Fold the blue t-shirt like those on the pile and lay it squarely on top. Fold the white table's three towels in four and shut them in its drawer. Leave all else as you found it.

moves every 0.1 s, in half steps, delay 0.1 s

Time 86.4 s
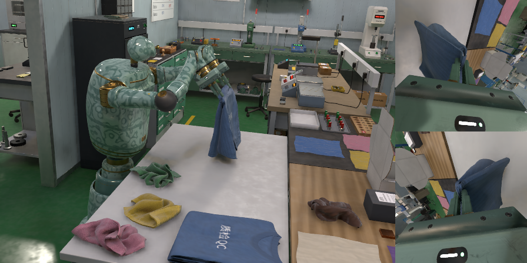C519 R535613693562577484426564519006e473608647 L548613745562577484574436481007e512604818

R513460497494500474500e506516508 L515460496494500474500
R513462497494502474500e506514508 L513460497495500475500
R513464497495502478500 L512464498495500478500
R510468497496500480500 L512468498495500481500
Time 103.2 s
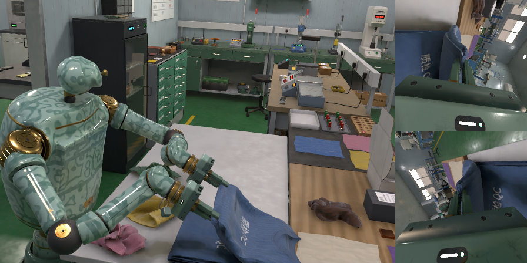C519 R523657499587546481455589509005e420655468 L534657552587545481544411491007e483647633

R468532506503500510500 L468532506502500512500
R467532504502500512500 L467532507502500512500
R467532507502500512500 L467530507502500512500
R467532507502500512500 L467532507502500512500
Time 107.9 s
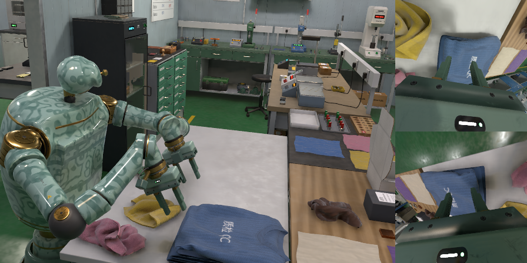C519 R493654504543590491412544519044e425640463 L505654559543590491588456481045e487632632

R538444489503500510504 L540444495502500512503e507446489
R538444489503498510500 L540444495502500512500
R538446489502500512500 L540446495501500510500
R535450492501500510500 L536450496502500509500
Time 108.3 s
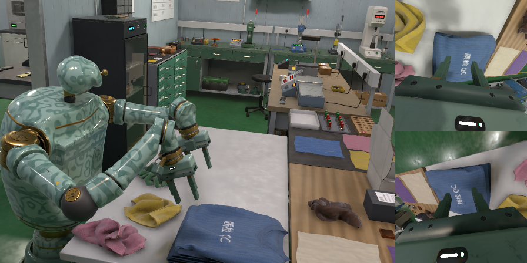C519 R502642502535593493409536520048e432628467 L513642558535594493592465481048e488621629

R529458494501500507500 L531456497501500507500
R522466495501500504500 L523466496501502504500
R515476496501500504500 L514478498501500504503
R509488498 L507488499
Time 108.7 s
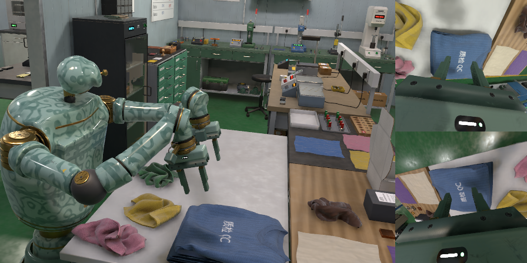C519 R508634500529596494407529520048e438618473 L520634557529596494593470480048e488613624

L503494500500500500500
L498498501
R497498500
hold
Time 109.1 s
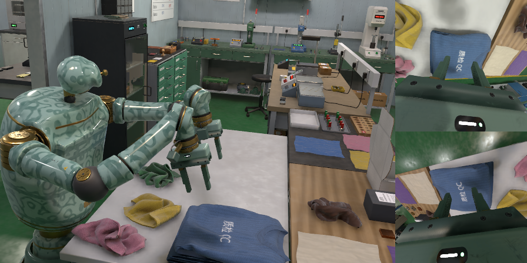C519 R508633500529596494406529520048e438617473 L520633557529596494593471480051e488613624

hold
hold
B500500496
B500500483
L499498498 B500500466
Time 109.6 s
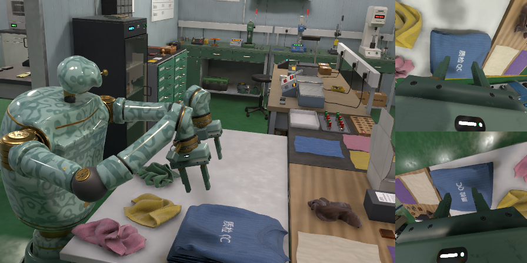C519 R508633499529596494407529521048e438617473 L520633556529596493593470479051e488613623

B500500450
B499500438
B499500432
B499500432
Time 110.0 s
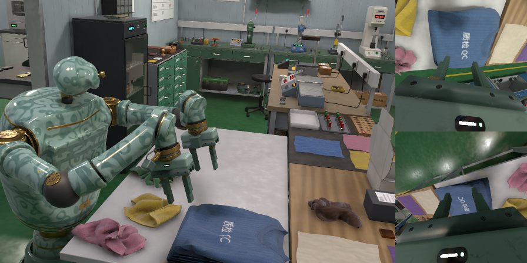C519 R493633479527596489411529535048e423617465 L514633534527596489589471465051e493613607

B500500437
B500499448
B500499463
B500500481
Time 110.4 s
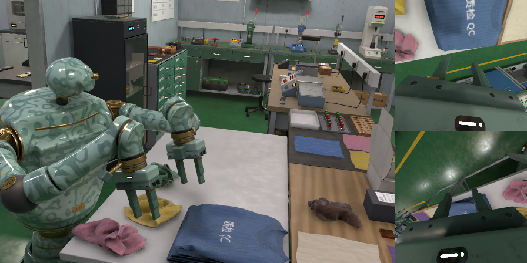C519 R472633458525596485419529550048e397618456 L503633508525596485581471450051e495613582

hold
hold
hold
hold
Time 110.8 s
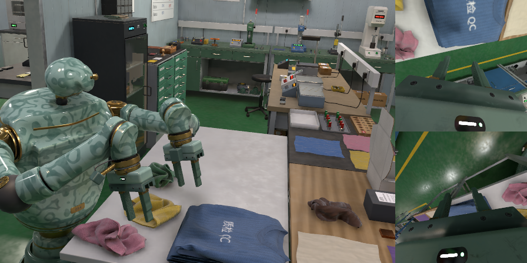C519 R472633458525596485419529551048e396618456 L503633507525596484581470449051e495613581

hold
hold
L504502505498496501500
L511504507497490500497
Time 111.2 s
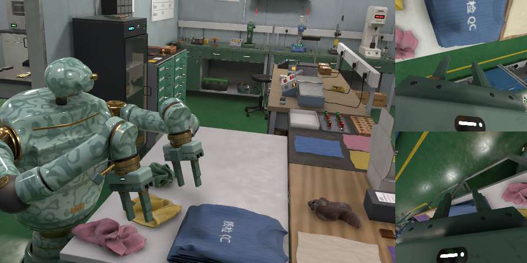C519 R471633458525596484419529551048e396617456 L502633507525596484581470450051e495613581

L519508513496484501500
L525512518493478501500
L532516523491474502500
L536518524491470502500
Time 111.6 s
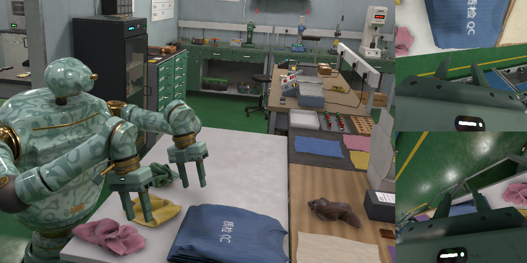C519 R471633458525596485419529551048e396617456 L508636511526595483588469464048e497615585

L538518523491468502500
L538518523491468502500
L536518524491470502500
L536518524490470501497
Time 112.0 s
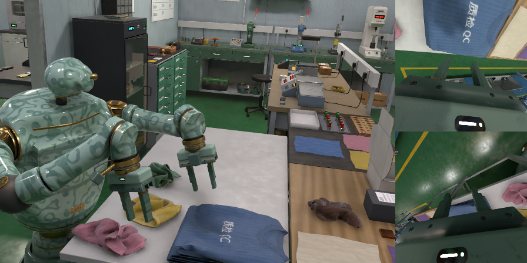C519 R471633458525596485419529551048e396617456 L515640515528595484594469484048e499617589

L536518524490468501497e507522523
L539518525490468503500
L539518525490468503500
L538518526491468502500
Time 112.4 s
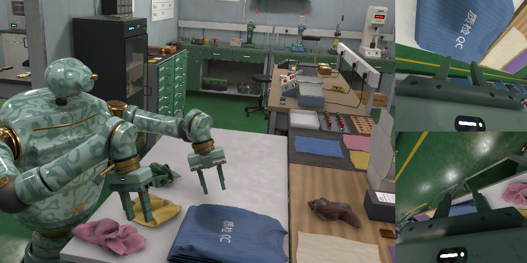C519 R471633458525596485419529551048e396618456 L523644520530594483595471508045e500621594

L536518524491470502500
L536518524491470502500
L536518524490468501500
L538518526490468501497
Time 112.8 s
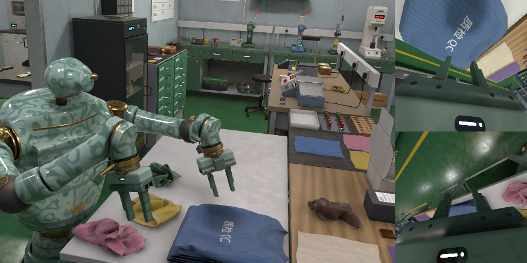C519 R471633458525596485419529551048e396617456 L531648525532593484591474531045e501623599

L538518526491470502500
L539518525491470502500
L538518523490468501500
L536518524490468501500
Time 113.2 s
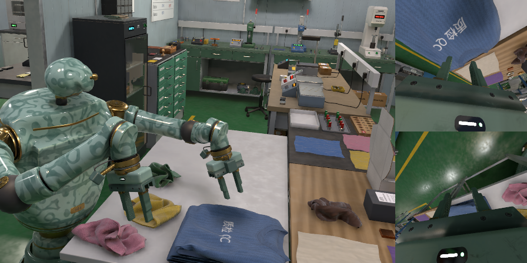C519 R471633458525596485419529551048e396617456 L540652530534593486582478553042e502626603

L536518524491468502500
L538518526490468503500
L538518526490470503500
L538518526490470501497
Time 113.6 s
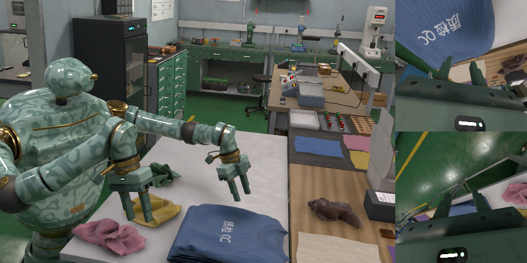C519 R471633458525596485419529551048e396617456 L549657535536592487566485574042e502628606

L536518524490470501497
L536518524491468502500
L536518524491468502500
L536518524490468501500
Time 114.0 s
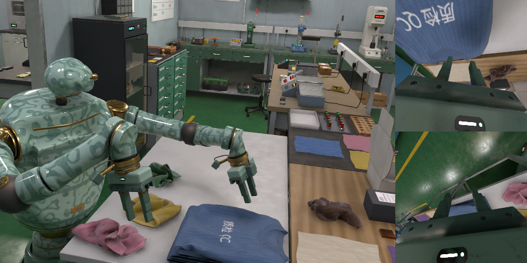C519 R471633458525596484419529551048e396617456 L556660540537592489550490586039e502629607

L538518526490468501500
L538518526491470502500
L535524523491472502500
L531532518493476501500
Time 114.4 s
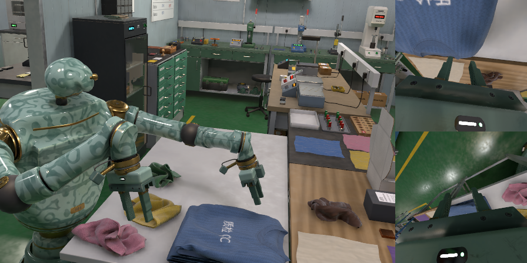C519 R471633458525596484419529551048e396617456 L565665545538592491527498596039e502630607

L526548509494486500500
L520556502
L513552497
L509536498500500500500
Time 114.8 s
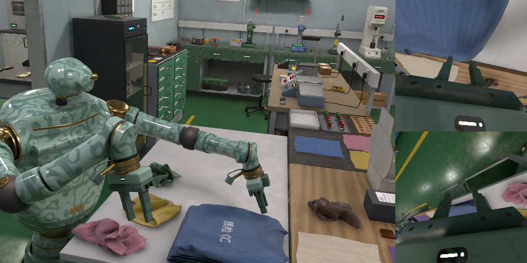C519 R471633458525596484419529551048e396617456 L569675546538592492521500598039e501633605

L503518500
hold
hold
hold
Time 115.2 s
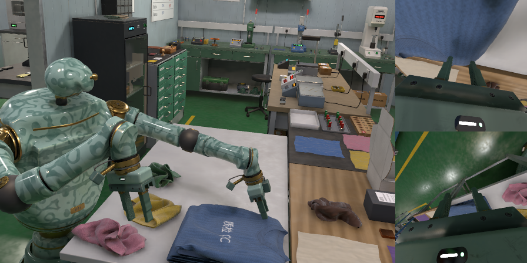C519 R471633458525596484419529551048e396617456 L570679546538592492521500598039e500635604

L500512500
L502526499
L503532500
L503528500
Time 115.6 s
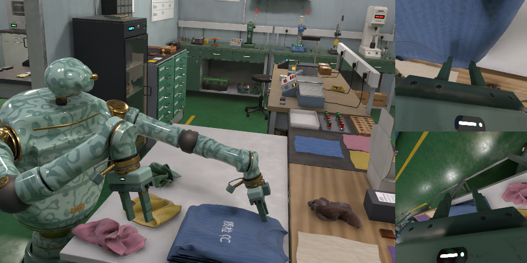C519 R471633458525596484419529551048e396617456 L570682546538592492521500598039e500636603

L500518500
L500506500500500500497
L500498500500500500496
hold
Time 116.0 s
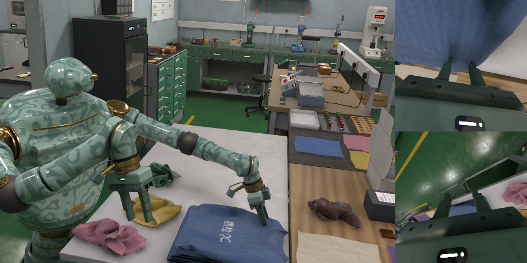C519 R471633458525596484419529551048e396617456 L571685546538592492521500598035e499637602

L498500501500500500503
hold
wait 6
L500502500
L500506500
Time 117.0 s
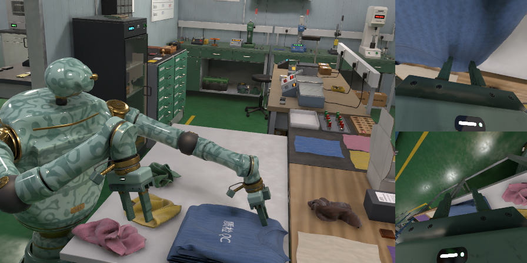C519 R471633458525596484419529551048e396617456 L571686546538592492521500598038e499637602

L498510501
L498510501
hold
hold
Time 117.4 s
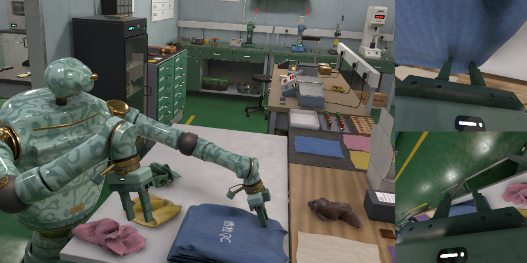C519 R471633458525596484419529551048e396617456 L571687546538592492521500598038e499638602

hold
L500504500
L498506501
hold
hold
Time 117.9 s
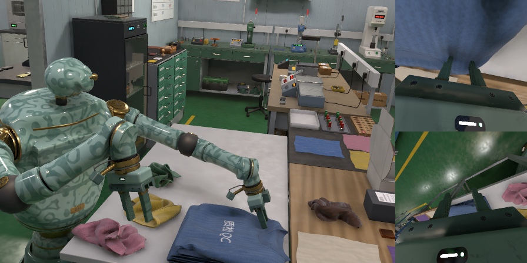C519 R471633458525596484419529551048e396617456 L571688546538592492521500598038e499638602

L500500500
hold
hold
hold
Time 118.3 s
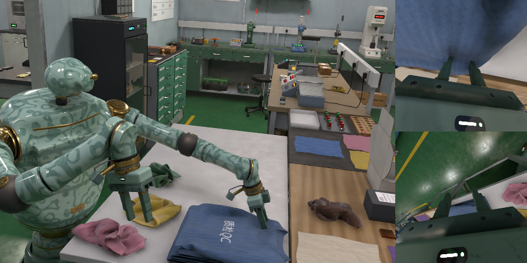C519 R471633458525596485419529551048e396617456 L571688546538592492521500598038e499639602

L498504501
L498506501
hold
hold
hold
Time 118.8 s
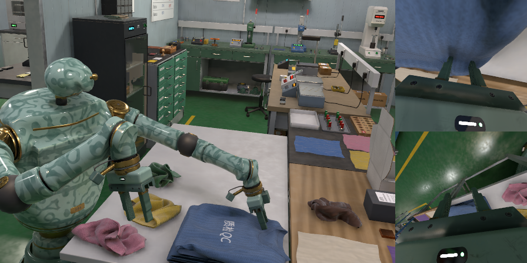C519 R471633458525596484419529551048e396617456 L570689546538592492521500598038e499639602

hold
hold
hold
hold
hold
hold
L500500500
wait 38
L500500500500500500496
hold
hold
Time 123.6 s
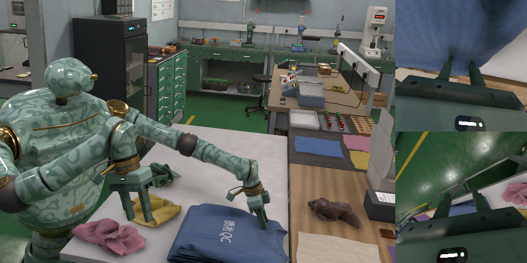C519 R471633458525596484419529551048e396617456 L571689546538592492521500598034e499639602

hold
L498502501502500499497
hold
hold
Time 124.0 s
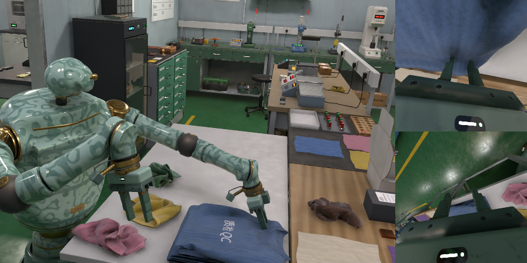C519 R471633458525596484419529551048e396617456 L570689546538592492521500598031e499639602

L501500502
L501500502500500500496
hold
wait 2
L498500501500500500497
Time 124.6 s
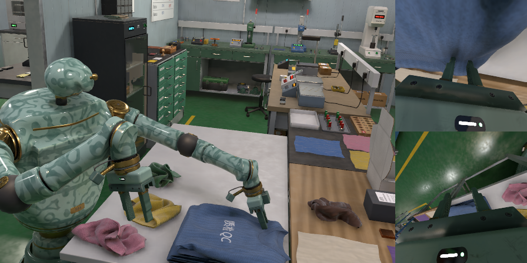C519 R471633458525596484419529551048e396617456 L571689546538592492521499598027e499639602

hold
hold
hold
L500502500500500500497
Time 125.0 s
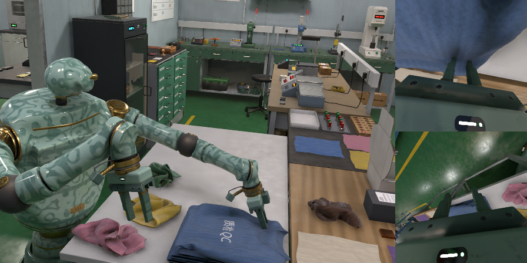C519 R471633458525596484419529551048e396617456 L571689546538592492521500598025e499639602

hold
hold
hold
L498500501500500500496
hold
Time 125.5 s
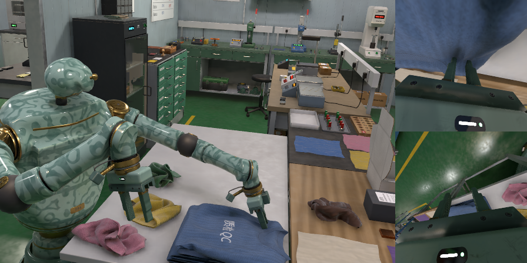C519 R471633458525596484419529551048e396617456 L571690546538592492521500598022e499639602

hold
hold
L500500500500500500497
hold
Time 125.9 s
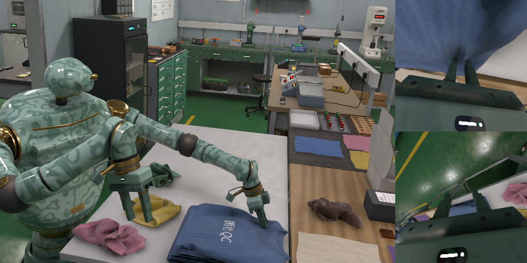C519 R471633458525596484419529551048e396617456 L570690546538592492521500598015e499639602

hold
hold
L498500501500500500492
L498500501500500500492
L501502502500500500495
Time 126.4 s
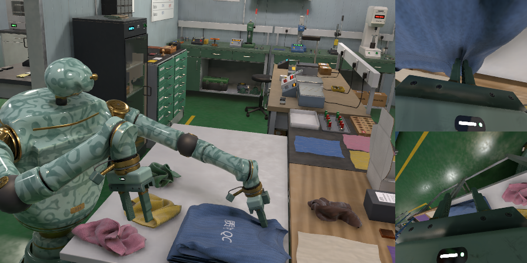C519 R471633458525596484419529551048e396617456 L570689546538592492521500598006e499639602

hold
L500500500
hold
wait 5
L497494500497500500500
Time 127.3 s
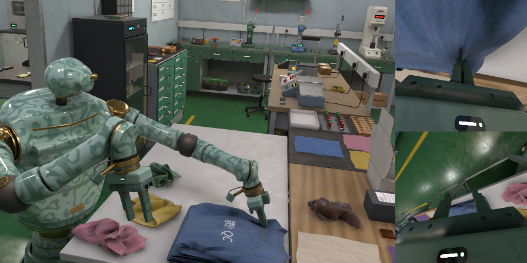C519 R471633458525596484419529551048e396617456 L571690546538592492521500598003e499639602

L497488500494500500500
L497482497491500502500
L496476495490500503500
L494470492487500503500
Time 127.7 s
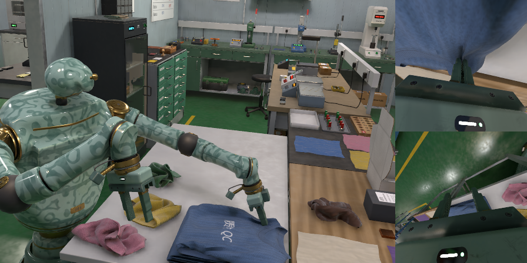C519 R471633458525596485419529551048e396617456 L570687545537592488521504598003e499639604

L494470492484500503500
L494474490483500504500
L493478488484500503500
L491480486484500503500
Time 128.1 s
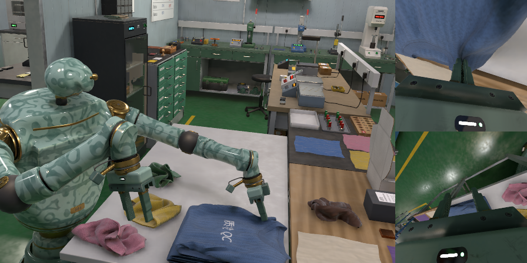C519 R471633458525596485419529551048e396617456 L569681543535591477521517596003e500638608

L493480488483500504500
L493478488483500504500
L493478488484500503500
L493478488483500501500
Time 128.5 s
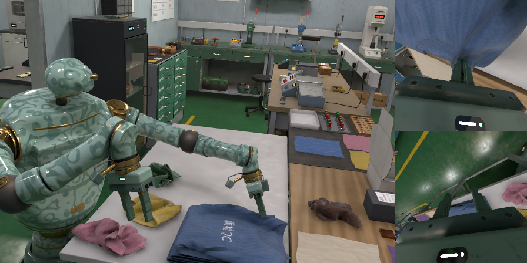C519 R471633458525596485419529551048e396617456 L567678540533589468520527594003e500639610

L493480488481500503500
L492480491483500504500
L493478488484500503500
L493478488484500503500
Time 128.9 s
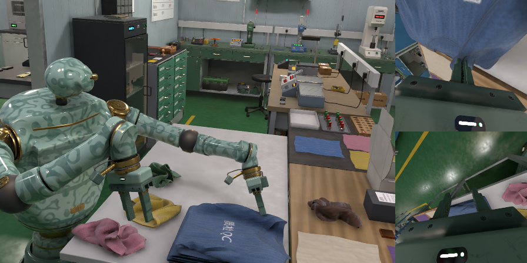C519 R471633458525596485419529551048e396617456 L566674538531585457519538590003e500639613

L493480488484500503500
L492482491484500503500
L494484492487500503500
L495486494488500502500
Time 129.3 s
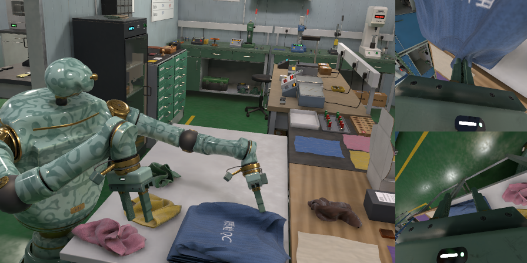C519 R471633458525596485419529551048e396617456 L565670536529581448518548586003e500640616

L496490495493500501500
hold
hold
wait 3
L498496494498500501500
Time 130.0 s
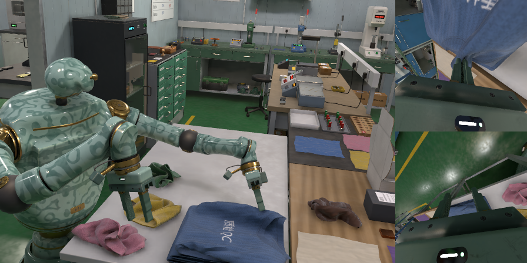C519 R471633458525596484419529551048e396617456 L564669535528579445518552584003e500641617

L495494488
L493490482497500500500
L491488476496500501500
L491486471494500500500
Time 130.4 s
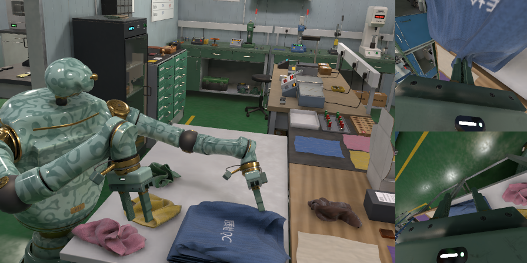C519 R471633458525596484419529551048e396617456 L563667532528578444518553583003e500640615

L490486467494500500500
L491494471493500501500
L493506480491500502500
L497520487488500502500
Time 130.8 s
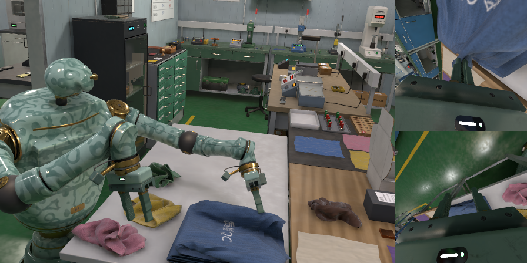C519 R471633458525596484419529551048e396617456 L561666525527575440517557580003e499641611

L501530492488500502500
L503534497488500502500
L504532502491500502500
L506526513493500501500
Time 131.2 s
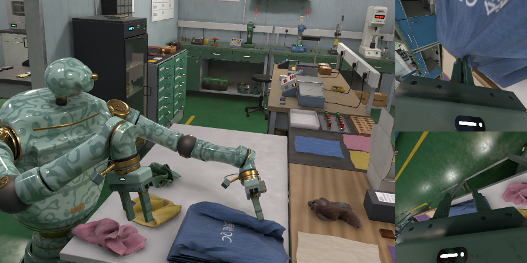C519 R471633458525596485419529551048e396617456 L562672524526571435516563576003e498644612

L509522524
L511522532
L513520531
L511520532
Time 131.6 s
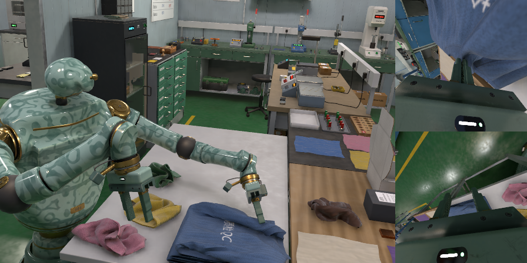C519 R471633458525596484419529551048e396617456 L564677529526570433516565574003e497647614

L511516532503500500500
L511512535506500500500
L512508537507500499500
L512508537509500498500
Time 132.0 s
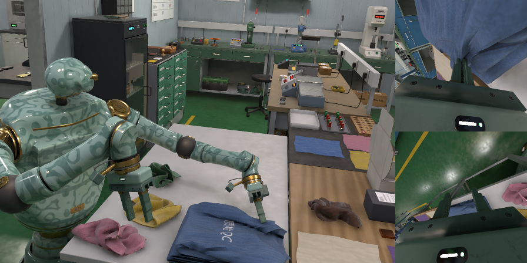C519 R471633458525596485419529551048e396617456 L567681536526572435516563576003e497648617

L512506537509500498500e503488519
L510506533507500499500e503490516
L510504531506500498500e500494513
L507504523504500499500
